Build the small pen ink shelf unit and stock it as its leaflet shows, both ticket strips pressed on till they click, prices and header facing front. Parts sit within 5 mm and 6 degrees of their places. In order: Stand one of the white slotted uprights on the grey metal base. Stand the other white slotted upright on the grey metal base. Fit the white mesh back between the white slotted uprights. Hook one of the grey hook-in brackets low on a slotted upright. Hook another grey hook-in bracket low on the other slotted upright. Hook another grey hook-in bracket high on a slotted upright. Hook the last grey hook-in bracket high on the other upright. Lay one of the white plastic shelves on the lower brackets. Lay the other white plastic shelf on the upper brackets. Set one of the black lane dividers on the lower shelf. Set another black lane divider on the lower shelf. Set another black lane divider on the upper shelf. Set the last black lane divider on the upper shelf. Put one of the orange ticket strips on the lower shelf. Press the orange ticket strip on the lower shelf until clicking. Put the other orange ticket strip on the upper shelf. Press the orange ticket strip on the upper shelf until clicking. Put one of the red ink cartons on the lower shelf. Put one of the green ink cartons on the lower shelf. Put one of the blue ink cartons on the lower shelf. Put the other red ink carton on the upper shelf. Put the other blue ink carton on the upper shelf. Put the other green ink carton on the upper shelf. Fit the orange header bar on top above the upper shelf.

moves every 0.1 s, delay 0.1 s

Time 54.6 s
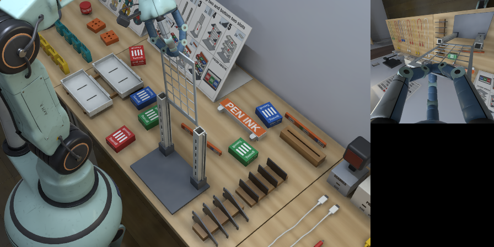C552 R493681442536583458496547588000t500495645i505503644m491506646e415637401

R499504500
hold
hold
hold
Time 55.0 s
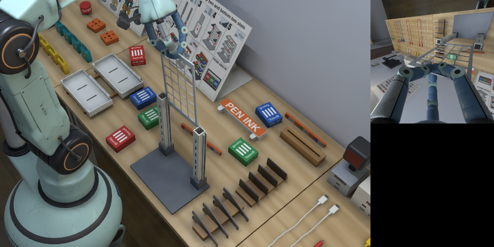C552 R492683442536583457496547588000t500495645i505503644m491506646e415637401

R506503496503500502500
R510508492505501504500
R509519492505501504500
R505530494503500503500
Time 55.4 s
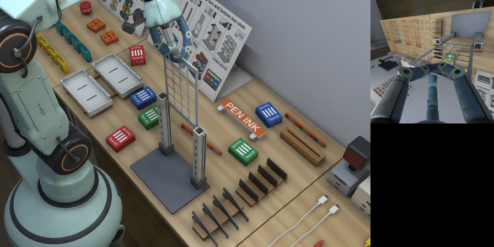C552 R495686440532586461495542590000t500495645i505502644m491506646e414637402

R502534497
R501535499501500500500
R500535500
R499535500
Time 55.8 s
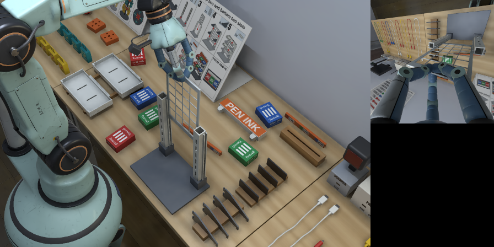C552 R496701439531588463494541591000t500495645i505502644m491506646e414637403

R500535500
R500535500
R499535500
R499535500
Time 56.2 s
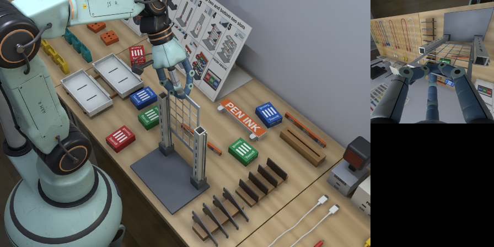C552 R496717439531588463494541591000t500495645i505502644m491506646e416637405

R500532500
R500530500
R499524501
R499517501
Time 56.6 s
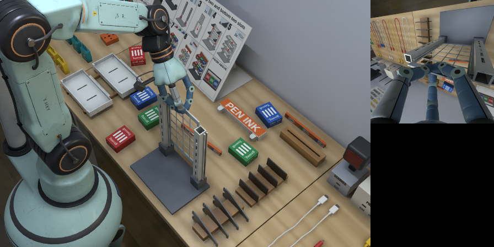C552 R496732439531588463495541591000t500495645i505502644m491506646e420637409

R500510500
R500506500
R500504500
hold
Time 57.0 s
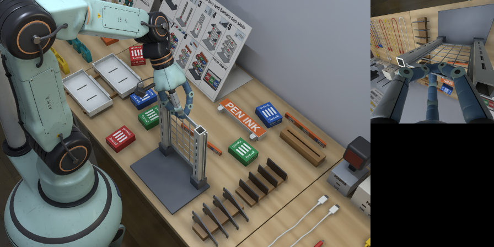C552 R496736439531588463494540591000t500495645i505502644m491506646e422637411

R500501500
hold
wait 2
Rt500515490i480489485m521487485
Rt500501500i499500500m501500500
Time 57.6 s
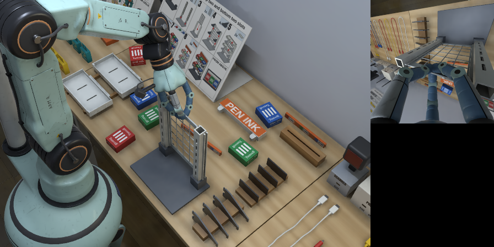C552 R496737439531588463494540591000t500495645i505502644m491506646e422637411

Rt500498500i502501500m498501500
Rt500497500i503502500m497502500
Rt500490499i508505500m493504499
Rt500489500i508505501m491504499
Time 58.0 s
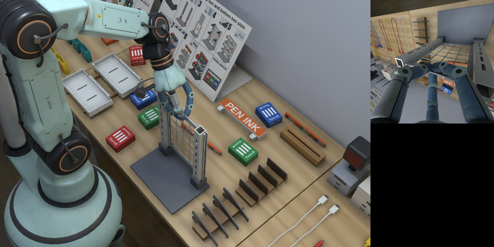C552 R496736439531588463494540591005t500491646i508504645m489508647e422637411

Rt500490501i508505502m494502501
Rt500495501m498500501
R500497500
R500491500i501501500
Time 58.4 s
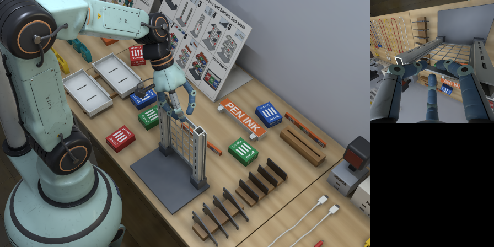C552 R496736439531588463494540591024t500480646i516509646m481511647e422637411

R500486500
R500482500
R500482500
R500486500
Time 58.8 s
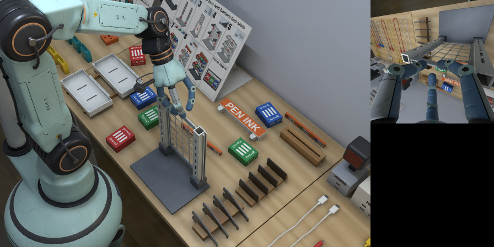C552 R496731439531588463494540591024t500480646i517509646m482510647e420637409

R500492500
hold
hold
hold
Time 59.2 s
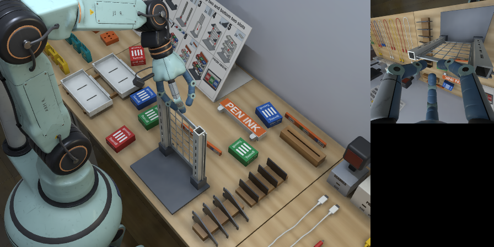C552 R496727439531588463494540591024t500480646i517509646m482510647e418637408

B497500500
B487500500
R499499499 B473500500
B460500500
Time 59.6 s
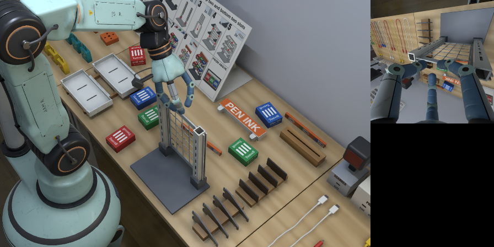C552 R494727437530588463494541591024t500480646i517509646m482510647e417637406

B450500500
B443500500
B440500500
B441500500
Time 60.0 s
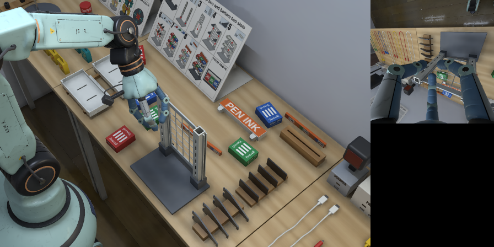C552 R476726422531588463494540591024t500480646i517509646m482510647e401637393

B444500500
B451500500
B461500500
B474500500
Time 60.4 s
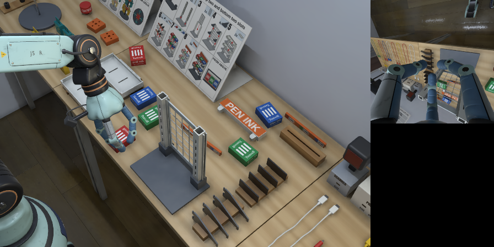C552 R457726407531588463494540591024t500480646i517509646m482510647e382637377

B488500500
hold
B501498500
B501494500
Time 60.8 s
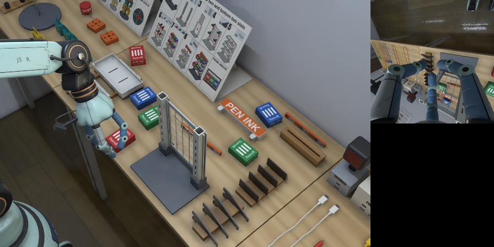C552 R454726404531588463494540591024t500480646i517509646m482510647e376637373

B500491500
B499489500
B499487500
B499485500
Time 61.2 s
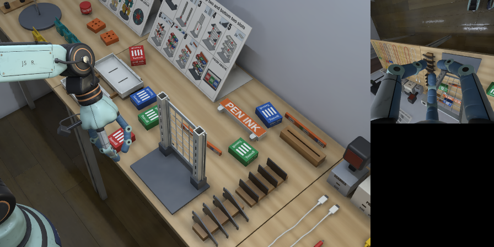C552 R456726401531588463494540591024t500480646i517509646m482510647e378637370

B500482500
B500480500
B500477500
B500475500
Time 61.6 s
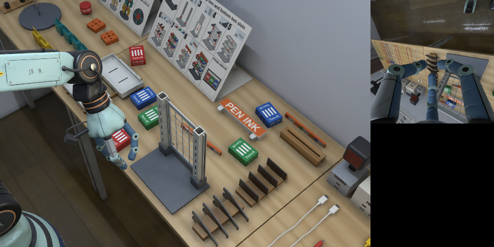C552 R462726394531588463494540591024t500480646i517509646m482510647e383637364

B500473500
B500472500
B500470500
B500468500
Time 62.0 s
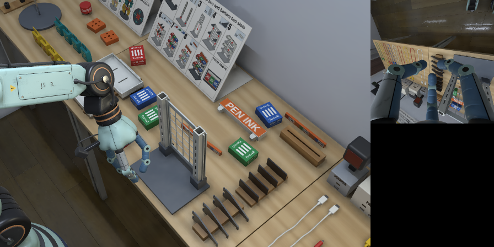C552 R469726385531588463494540591024t500480646i517509646m482510647e391637355

B500467500
B500465500
B500464500
B500464500
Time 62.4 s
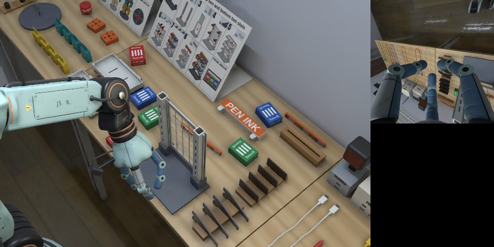C552 R479726374531588463494540591024t500480646i517509646m482510647e400637344

B500463500
B500462500
B500461500
B500461500
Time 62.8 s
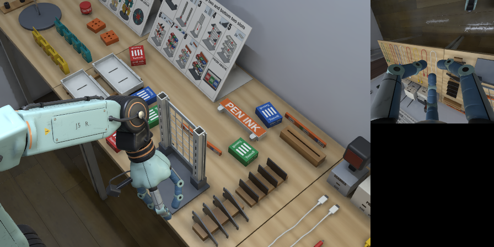C552 R488726363531588463494540591024t500480646i517509646m482510647e410637331

B500461500
B500461500
B500460500
B500461500
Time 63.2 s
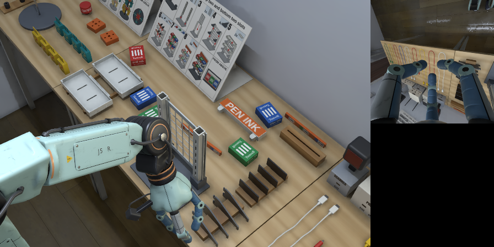C552 R500726348531588463494540591024t500480646i517509646m482510647e421637318

B500462500
B500462500
B500463500
B500465500
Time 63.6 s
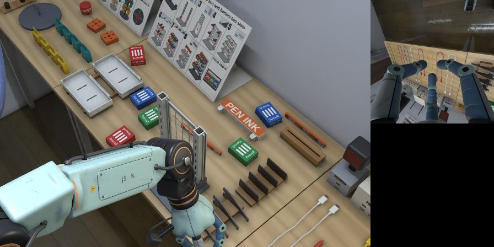C552 R511726334531588463494540591024t500480646i517509646m482510647e433637305

B500465500
B500466500
B500468500
B500470500
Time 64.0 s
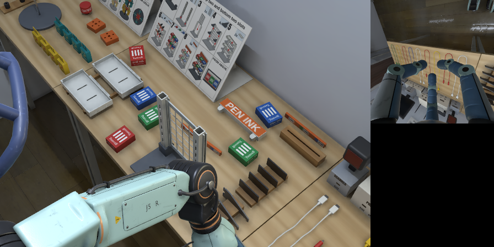C552 R521726322531588463494540591024t500480646i517509646m482510647e442637293

B500471500
B500473500
B500475500
B500477500
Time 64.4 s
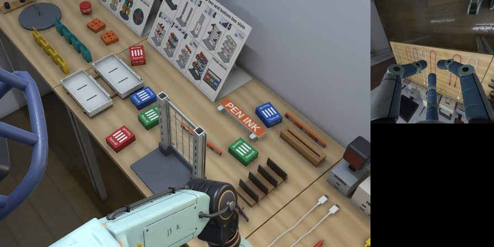C552 R529726313531588463494540591024t500480646i517509646m482510647e451637283

B500479500
B500481500
B500483500
B499486500
